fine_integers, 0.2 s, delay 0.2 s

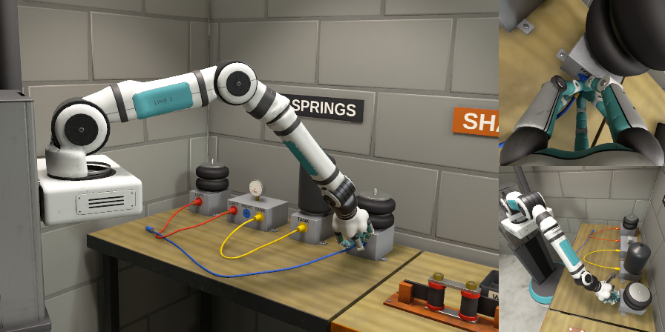R 839 -22 64, 59 33 -73, 25 -94 -22, 8, tips 0 -9 144, 10 -2 143, 3 8 142, -12 14 145, -17 -7 146. Base. Camera -170 -1192 591, 47 86 -20, 88 -47 3
83910,-2187,6380,-26687,-2423,-9608,790,0,-879,14381,977,-208,14345,299,821,14207,-1158,1421,14537,-1672,-726,14618,0,0,0

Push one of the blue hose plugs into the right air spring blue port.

83336,-2370,6175,-26595,-2441,-9800,0,0,-514,14165,339,-89,13984,284,355,13983,-404,528,13993,-439,-107,13948,70,18,12
